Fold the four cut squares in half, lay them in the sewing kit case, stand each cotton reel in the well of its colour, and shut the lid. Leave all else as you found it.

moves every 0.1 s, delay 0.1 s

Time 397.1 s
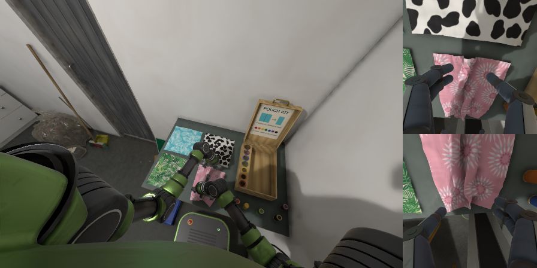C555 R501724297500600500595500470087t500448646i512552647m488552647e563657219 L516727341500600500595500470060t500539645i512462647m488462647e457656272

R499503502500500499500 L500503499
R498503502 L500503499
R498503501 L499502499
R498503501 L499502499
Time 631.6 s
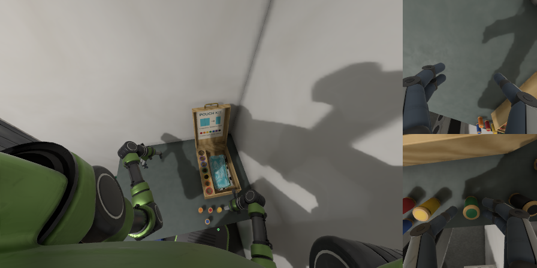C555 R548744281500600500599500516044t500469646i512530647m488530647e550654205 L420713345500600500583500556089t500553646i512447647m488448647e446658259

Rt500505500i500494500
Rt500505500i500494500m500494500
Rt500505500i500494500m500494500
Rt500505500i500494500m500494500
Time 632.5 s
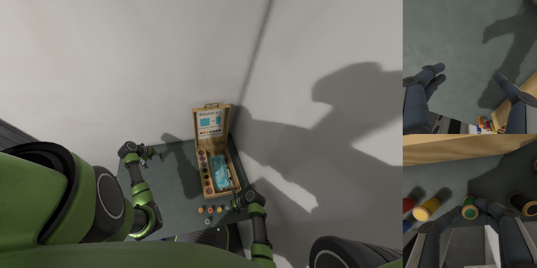C555 R548744281500600500599500516022t500479646i512518647m488518647e550654206 L420713345500600500583500556089t500553646i512447647m488448647e446658259

Rt500512496i500492497m500491497
Ri500492497
Rt500510497
hold
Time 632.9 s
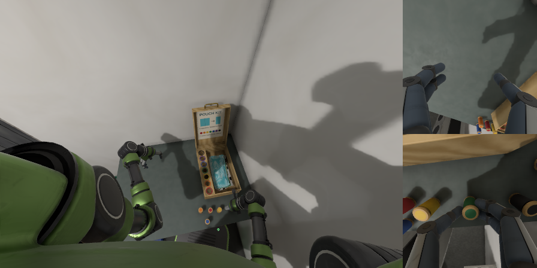C555 R548744281500600500599500516020t500480645i512517647m488518646e550654205 L420713345500600500583500556089t500553646i512447647m488448647e446658259

hold
R500497499
R500492499
R500484499
R500477500
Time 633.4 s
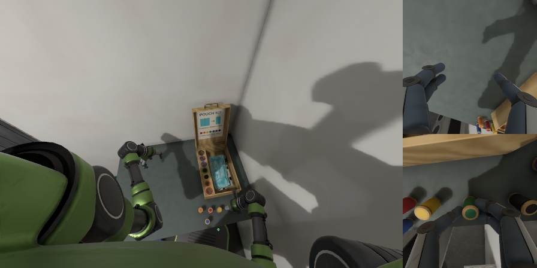C555 R548742281500600500599500517020t500480645i512517646m488518646e550654205 L420713345500600500583500556089t500553646i512447647m488448647e446658259

R499467501
R498461504
R495458511
R491459518
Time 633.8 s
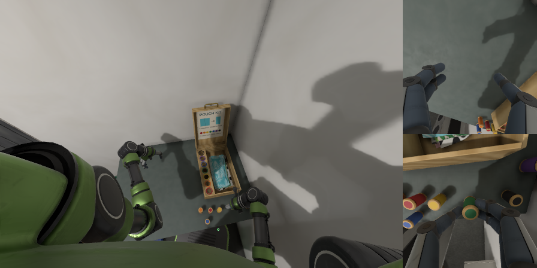C555 R547732282500600500599500516020t500480645i512517646m488518646e550653203 L420713345500600500583500556089t500553646i512447647m488448647e446658259

R486466527
R481474534
R477482538
R475487539
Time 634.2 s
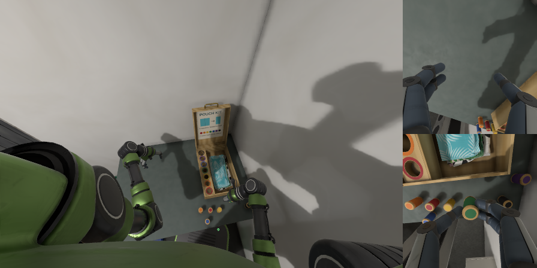C555 R543721291500600500599500517020t500480645i512517646m488518646e553655207 L420713346500600500583500556089t500553646i512447647m488448647e446658259

R473491539
R472494539
R470497539
R469498538
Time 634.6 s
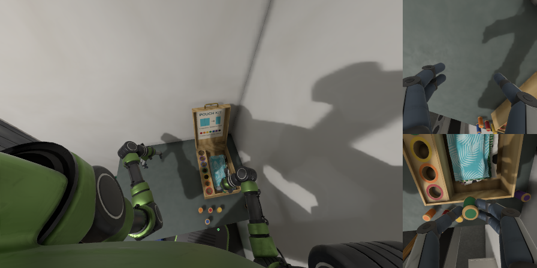C555 R534718304500600500599500516020t500480645i512517646m488518646e556657219 L420713345500600500583500556089t500553646i512447647m488448647e446658259

R469499537
R468499536
R467500536
R467500536
